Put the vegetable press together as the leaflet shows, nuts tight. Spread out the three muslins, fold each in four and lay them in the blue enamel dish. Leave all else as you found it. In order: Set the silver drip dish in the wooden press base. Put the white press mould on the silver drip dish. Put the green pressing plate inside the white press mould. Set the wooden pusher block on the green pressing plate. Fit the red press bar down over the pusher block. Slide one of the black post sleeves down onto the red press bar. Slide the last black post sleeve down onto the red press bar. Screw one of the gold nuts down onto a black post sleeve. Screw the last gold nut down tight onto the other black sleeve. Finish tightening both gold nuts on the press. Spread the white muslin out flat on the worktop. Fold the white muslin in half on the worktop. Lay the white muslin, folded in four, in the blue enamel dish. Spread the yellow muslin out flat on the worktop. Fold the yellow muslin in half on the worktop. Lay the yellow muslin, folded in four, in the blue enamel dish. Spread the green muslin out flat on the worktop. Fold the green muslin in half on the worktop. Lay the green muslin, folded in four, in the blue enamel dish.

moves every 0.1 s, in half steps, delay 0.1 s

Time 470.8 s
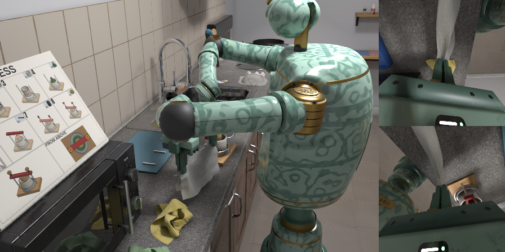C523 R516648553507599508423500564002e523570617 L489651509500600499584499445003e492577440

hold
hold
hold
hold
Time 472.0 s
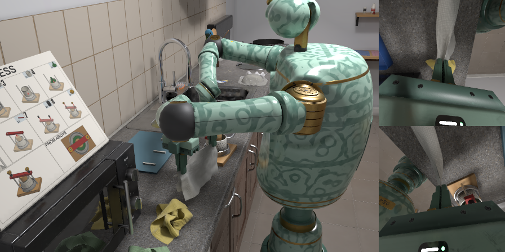C523 R516648553507599508423500564002e523571617 L489652510501600499584499445003e492577440

R474522517502496499500 L481522513
R472524518503496497500 L481524513501500502500
R472524518503494497500 L479524514501500502500
R472524518504494499500 L479524514
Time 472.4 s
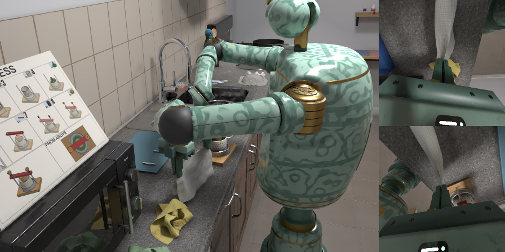C523 R511653556508599511421500562002e523574617 L485656512500600500583500445003e491581443

R470524518504494499500 L479524514
R470524518504492499500 L479524516
R472526518504492499500 L477524516
R472526518504492499500 L477522514
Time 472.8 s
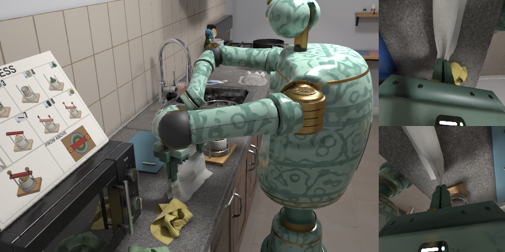C523 R504658560509599514418500557002e522579617 L480662515501600500583500444003e490585447

R474526519503492497500 L479522514
R474526519503492497500 L479522516
R474528519504492499500 L479524516
R474528517502492501500 L479524514
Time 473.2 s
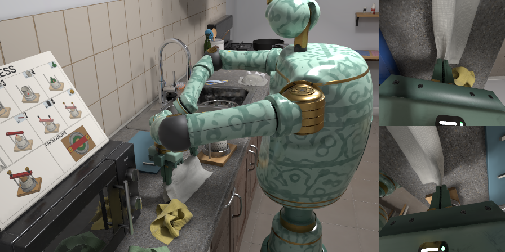C523 R497665565511598517415500552002e522584616 L475668519501600500583500444003e490590453

R473528515499494502500 L479524514
R473528515499494502500 L479524514
R478530518498494501500 L481524513
R479532516497496503500 L483526513
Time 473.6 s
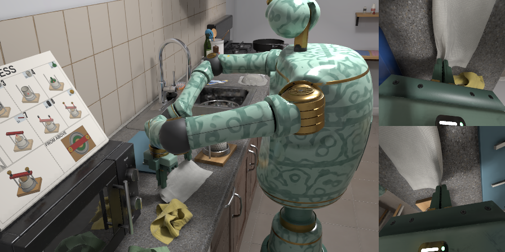C523 R492670568509598517412500548002e522588616 L470672521501600500583500444003e490593456

R481532513493498504500 L483526513500500500500
R486528510493498504500 L488522509
R492520508495500505500 L491516506
R497510503497500503500 L497508503500500500500
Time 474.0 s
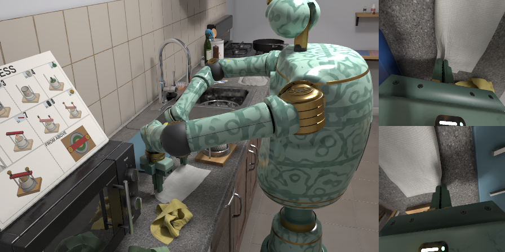C523 R488678571507599513411500546002e524595618 L467679524501600500583499444003e490598461

hold
hold
hold
L499502498
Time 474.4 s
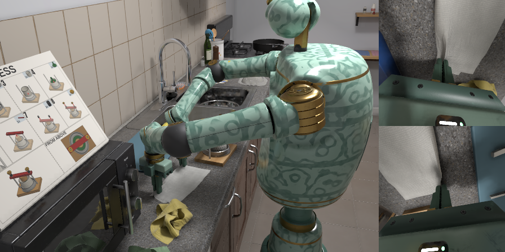C523 R487679571506599512411500546002e524595618 L466679525501600500583499444003e490599462

R502500501 L499506498498500501500
L502508499
R502500499500500500510 L501506502498500501508
R499498502500500500507 L499504502
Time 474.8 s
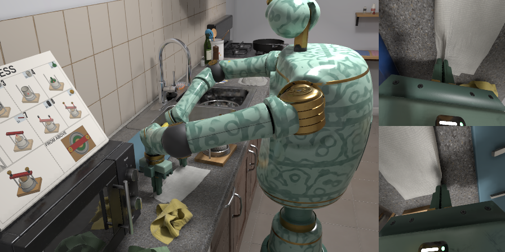C523 R487679571506599512411500546002e524595618 L466681524501600499583499444003e491599462

R495498503500500500506 L497502503500500500516
R491498506 L495500503
R491500506500500500508 L493500504500500500509
R493500506 L493500504
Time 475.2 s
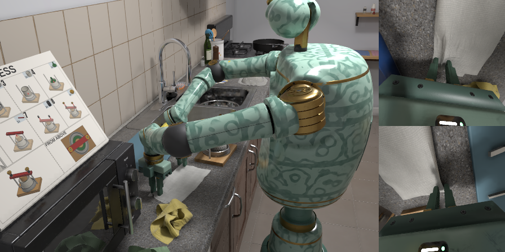C523 R486679572506599512411500546018e524595618 L465681525501600499583499444027e491600463

R493500504500500500505 L493500506500500500508
R493498504 L493500506
R491498506500500500505 L495500503500500500508
R491498506 L495500503
